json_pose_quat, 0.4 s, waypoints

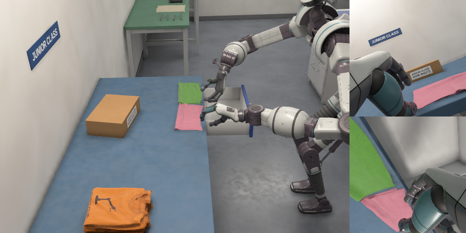R 739 73 878, 78 60 -20, -34 12 -93, 41, tips 21 27 153, 30 88 155, 6 88 155. L 738 333 860, 70 -23 -67, -70 -3 -72, 41, tips 21 -27 153, 30 -89 155, 6 -88 154. Base. Camera 835 2038 1892, 4 -86 -51, -100 -2 -4
{"right": {"position": [0.739, 0.073, 0.878], "rotation": [0.603, -0.634, 0.445, -0.189], "gripper": 0.041, "thumb": [0.021, 0.027, 0.153], "index": [0.030, 0.088, 0.155], "middle": [0.006, 0.088, 0.155]}, "left": {"position": [0.738, 0.333, 0.860], "rotation": [0.193, -0.623, 0.670, -0.355], "gripper": 0.041, "thumb": [0.021, -0.027, 0.153], "index": [0.030, -0.089, 0.155], "middle": [0.006, -0.088, 0.154]}, "base": [0.000, 0.000, 0.000]}

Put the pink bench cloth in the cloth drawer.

{"right": {"position": [0.722, 0.071, 0.892], "rotation": [0.603, -0.634, 0.445, -0.188], "index": [0.030, 0.089, 0.155], "middle": [0.005, 0.088, 0.155]}, "left": {"position": [0.722, 0.332, 0.874], "rotation": [0.193, -0.622, 0.670, -0.355], "index": [0.030, -0.089, 0.154], "middle": [0.006, -0.089, 0.155]}}
